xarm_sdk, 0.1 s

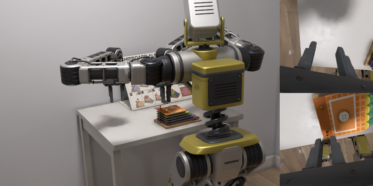R 248 87 130, 0 0 -100, 15 -99 0, 17. L 324 297 143, 1 0 -100, 0 -100 0, 40. Base. Camera -1269 672 653, 92 -28 -29, -31 -95 -5
right.set_servo_cartesian([248.0, 87.2, 130.0, -179.9, 0.2, 8.4])
right.set_gripper_position(129)
left.set_servo_cartesian([323.8, 296.8, 143.5, -179.9, -0.3, 0.0])
left.set_gripper_position(311)
base.move(0.0, 0.0, 0.0)

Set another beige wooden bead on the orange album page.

right.set_servo_cartesian([247.6, 86.3, 122.0, -179.9, 0.2, 8.4])
right.set_gripper_position(69)
left.set_servo_cartesian([323.8, 296.7, 143.5, -179.9, -0.4, 0.0])
base.move(-0.2, 0.0, 0.0)
